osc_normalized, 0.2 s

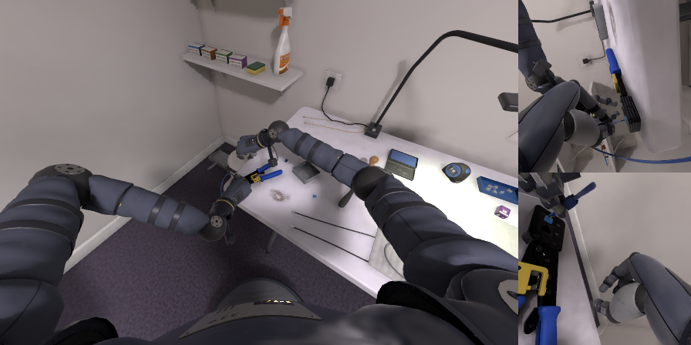R 641 -1 775, 36 6 -93, 5 100 8, 3, tips 15 33 124, 16 60 125, 6 44 74, -10 40 66, -21 39 59. L 507 41 792, 88 23 -41, -31 94 -14, 0, tips 15 -38 124, 17 -51 125, 7 -45 63, -10 -43 56, -22 -42 50. Base. Head -6 52. Camera 125 -7 1320, 62 -6 -78, -10 -100 0

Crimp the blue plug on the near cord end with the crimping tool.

[0.000, 0.000, 0.000, 0.000, 0.000, 0.000, 0.93, 0.000, 0.000, 0.000, 0.000, 0.000, 0.000, 0.000, 0.000, 0.000, 0.000, 0.000, 0.000, 0.000, 0.000, 0.000, 0.007, -0.007, -0.001, 0.000, 0.000, 0.000, 1.00, 0.000, 0.000, 0.000, 0.000, 0.000, 0.000, 0.000, 0.000, 0.000, 0.000, 0.000, 0.000, 0.000, 0.000, 0.000, 0.000, 0.000, 0.000, 0.000, 0.000]
